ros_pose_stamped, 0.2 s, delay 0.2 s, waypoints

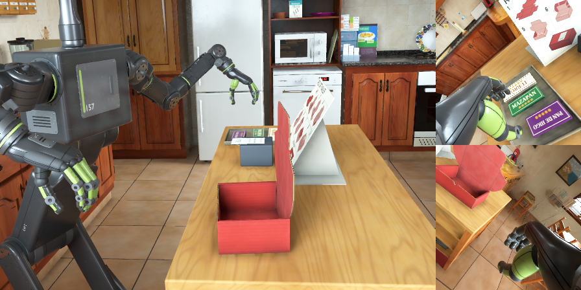R 415 -468 209, 12 8 -99, 86 49 15, 34, tips 15 23 124, 20 72 126, 4 72 126, -13 72 121, -27 74 109. L 197 756 155, 1 0 -100, -94 -34 0, 68, tips 15 -5 124, 21 -88 125, 4 -88 125, -13 -89 122, -27 -88 110. Base. Camera 1001 -1050 518, -44 86 -27, 89 45 -4
right_pose: {position: {x: 0.4147, y: -0.4683, z: 0.2086}, orientation: {x: 0.501, y: 0.862, z: 0.065, w: 0.034}}
right_gripper: {position: 0.0336}
right_thumb: {thumb_x: 0.0151, thumb_y: 0.0230, thumb_z: 0.1240}
right_index: {index_x: 0.0205, index_y: 0.0718, index_z: 0.1256}
right_middle: {middle_x: 0.0043, middle_y: 0.0715, middle_z: 0.1256}
right_ring: {ring_x: -0.0127, ring_y: 0.0719, ring_z: 0.1211}
right_little: {little_x: -0.0274, little_y: 0.0737, little_z: 0.1093}
left_pose: {position: {x: 0.1968, y: 0.7558, z: 0.1552}, orientation: {x: 0.818, y: -0.575, z: 0.003, w: 0.000}}
left_gripper: {position: 0.0677}
left_thumb: {thumb_x: 0.0152, thumb_y: -0.0053, thumb_z: 0.1240}
left_index: {index_x: 0.0211, index_y: -0.0884, index_z: 0.1254}
left_middle: {middle_x: 0.0044, middle_y: -0.0876, middle_z: 0.1252}
left_ring: {ring_x: -0.0127, ring_y: -0.0885, ring_z: 0.1220}
left_little: {little_x: -0.0270, little_y: -0.0879, little_z: 0.1095}
base: {forward: 0.0000, left: 0.0000, turn_left: 0.000}

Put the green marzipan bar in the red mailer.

right_pose: {position: {x: 0.4147, y: -0.4690, z: 0.2082}, orientation: {x: 0.498, y: 0.864, z: 0.064, w: 0.033}}
right_gripper: {position: 0.0331}
right_thumb: {thumb_x: 0.0152, thumb_y: 0.0228, thumb_z: 0.1241}
right_middle: {middle_x: 0.0043, middle_y: 0.0715, middle_z: 0.1257}
right_little: {little_x: -0.0274, little_y: 0.0738, little_z: 0.1093}
left_pose: {position: {x: 0.2089, y: 0.7587, z: 0.1448}, orientation: {x: 0.818, y: -0.575, z: 0.004, w: -0.002}}
left_gripper: {position: 0.0564}
left_thumb: {thumb_x: 0.0152, thumb_y: -0.0113, thumb_z: 0.1240}
left_index: {index_x: 0.0211, index_y: -0.0834, index_z: 0.1254}
left_middle: {middle_x: 0.0044, middle_y: -0.0826, middle_z: 0.1252}
left_ring: {ring_x: -0.0127, ring_y: -0.0845, ring_z: 0.1220}
left_little: {little_x: -0.0270, little_y: -0.0859, little_z: 0.1095}
base: {forward: 0.0000, left: 0.0007, turn_left: -0.001}
